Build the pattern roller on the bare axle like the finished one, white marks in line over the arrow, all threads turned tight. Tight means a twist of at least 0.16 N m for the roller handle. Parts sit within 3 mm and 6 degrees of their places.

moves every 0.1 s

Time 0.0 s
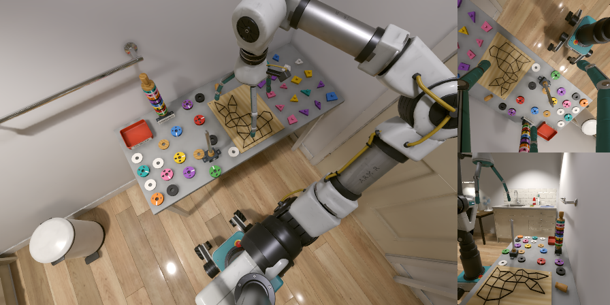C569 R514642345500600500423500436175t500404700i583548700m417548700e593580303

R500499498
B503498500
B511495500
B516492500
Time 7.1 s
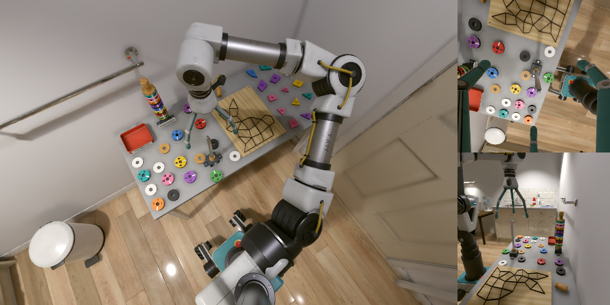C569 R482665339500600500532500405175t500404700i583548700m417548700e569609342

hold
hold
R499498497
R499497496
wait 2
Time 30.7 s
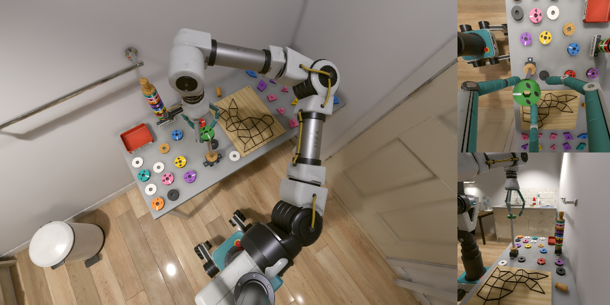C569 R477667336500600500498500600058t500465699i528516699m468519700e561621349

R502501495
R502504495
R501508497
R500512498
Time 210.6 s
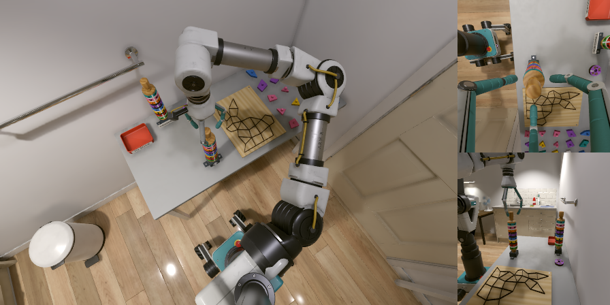C569 R482664334500600500499500600069t500459700i535520699m465520699e564620348

hold
R500499498
hold
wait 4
Rt500506500i495497500m505497500
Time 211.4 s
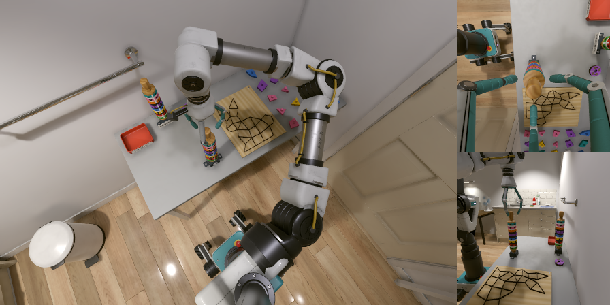C569 R482664334501600500498500600069t500459700i535520699m465520699e564620348

Rt500512500i490494500m510495500
Rt500512500i490494500m510494500
Rt500513500i489494500m510494500
Rt500513500i489494500m510494500
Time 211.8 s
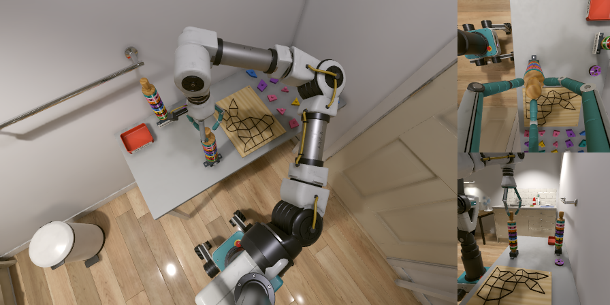C569 R482664334501600500499500600039t500475700i523513700m477513699e564620348

Rt500511500i490494500m510494500
Ri496497500m504498500
Rt500502499
R500500499t500510496i490494496m509495496
Rt500517494i480489492m519489493
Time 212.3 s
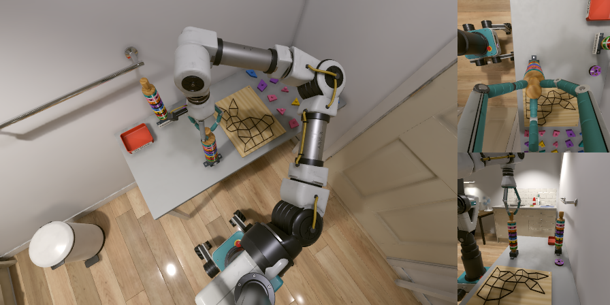C569 R482664334501600500498500600026t500481700i517510700m483510699e564620348

Rt500523492i474485488m525485489
Ri474485489
R500499499500507500500
R500499499500520501500m524487490
R500499499500538501500e507496497
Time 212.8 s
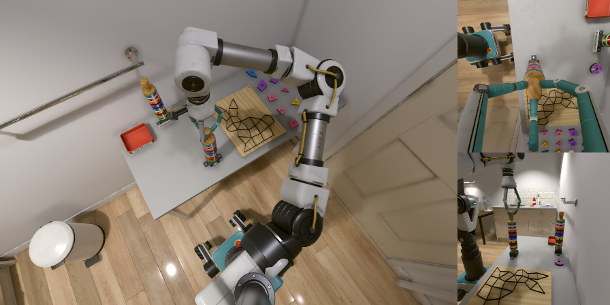C569 R482664334500600499506500600024t500482699i516509699m484509698e564620348

R500499499500554501500
R500499499500565500500
R500499499500571500500e507492495
R500499499500572499500
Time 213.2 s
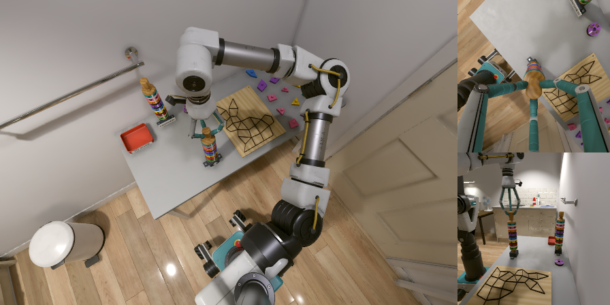C569 R482664334500600499567501574024t500482699i516509699m484509698e566617347

R500499499500573500500
R500499499500573500500e506490494
R500499499500573500500
R500499499500573499500
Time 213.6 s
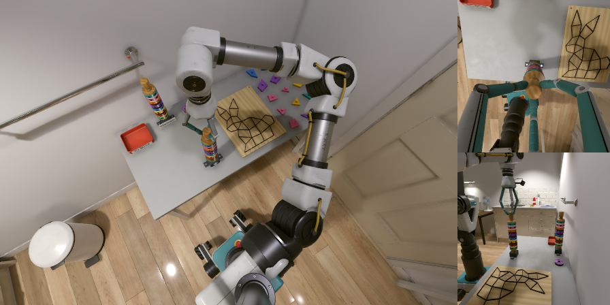C569 R482664333499600500600501500024t500482699i516509699m484509699e567613345

R500499499500573499500e505491495
R500499499500573499500
R501499498500573500500e507488492
R501499498500573500500
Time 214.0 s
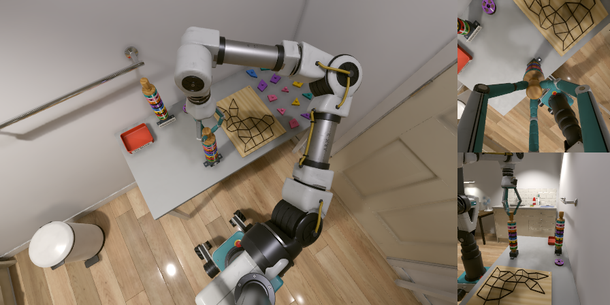C569 R482664334500600500567500426024t500483699i516510699m484509699e568610343

R500499498500573500500
R500499498500572500500e504489493
R500499498500572500500
R500499498500573500500
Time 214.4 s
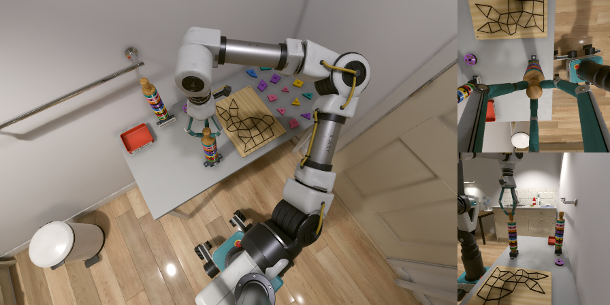C569 R482664334499600500490500401024t500483699i516510699m484510699e570605340

R500499498500573500500e504489492
R500499498500573499500t500520493i474484489m524485490e502494496
R500499498500573500500
R500499498500560500500
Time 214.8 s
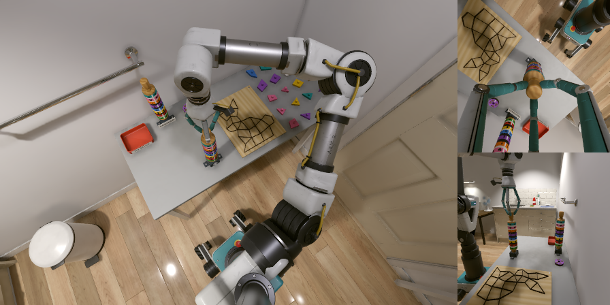C569 R482664334500600500419500441024t500482699i516509699m484509699e570602338

R500499498500538500500
hold
hold
hold
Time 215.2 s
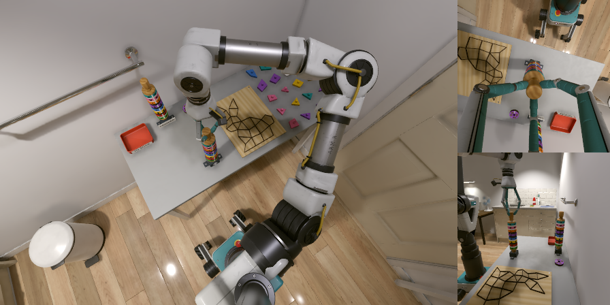C569 R482664334500600500404500471024t500483699i516509699m484509699e570601337

hold
R499499498500498500500t500515495i480488492m518489493
R500499498500494500500t500505499i493496498m506496498
R500499498500483500500t500499500i501500500m500501500
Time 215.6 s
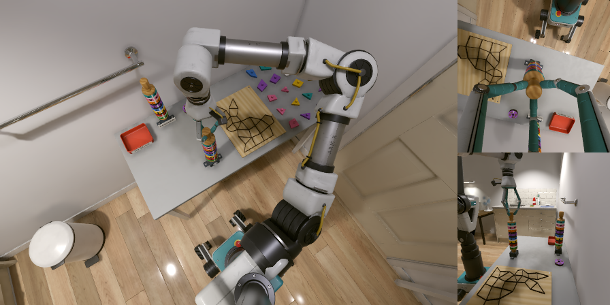C569 R482664333500600500405500467025t500482699i516510699m483509699e570601337

R500499499500470500500t500499500i501501500m499501500
R499499499500453500500t500498500i502500500m499501500
R499499499500440500500t500498500i502500500m499501500
R500499498500432500500t500494500i505502500m496503500e500514508
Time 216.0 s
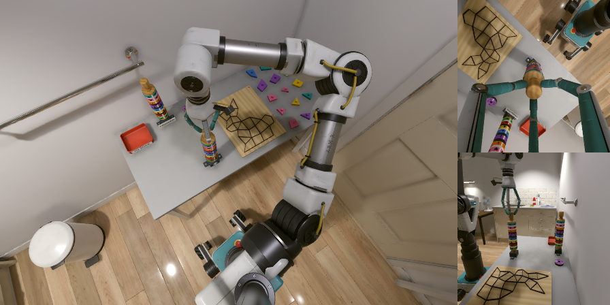C569 R481664334500600500436500423030t500479699i519511699m481510699e569605340

R500499498500429500500t500492500i506503500m494504500
R500498498500428500500i505503500
R500498498500428500500
R500499499501428501500e500514507
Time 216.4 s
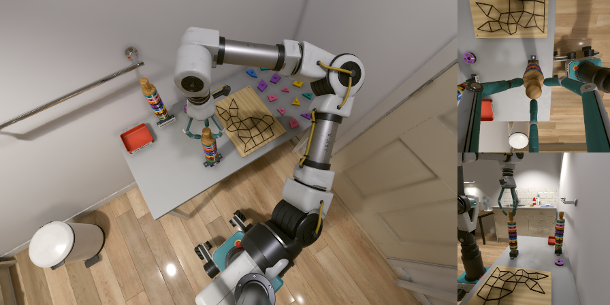C569 R482664333500600499513499401044t500471699i524514699m476514699e568609342

R500499499501428501500i501500500
R500499498500428501500
R500499498500428500500e498512506
R499499499500428500500
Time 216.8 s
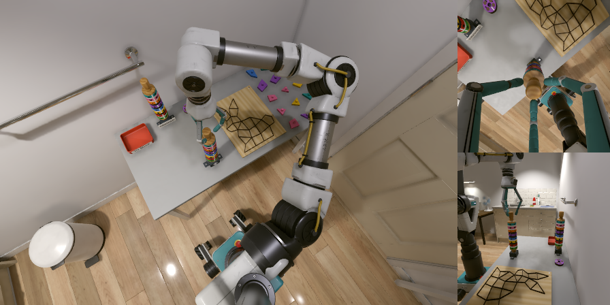C569 R482664333500600499582500443045t500471699i525514699m476514699e567613344

R500499498501428500500
R500498498501428500500e498511505
R500499499501428500500
R500499499500427500500
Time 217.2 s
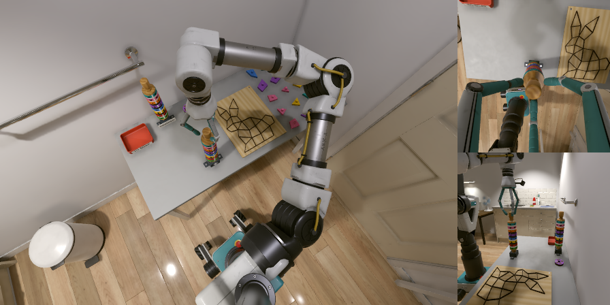C569 R482664333500600500598500522045t500471699i525514699m476514699e566615346

R500499498500427500500e498512505
R500499498500427500500
R500498498500428500500
R500499498500428500500e498512505
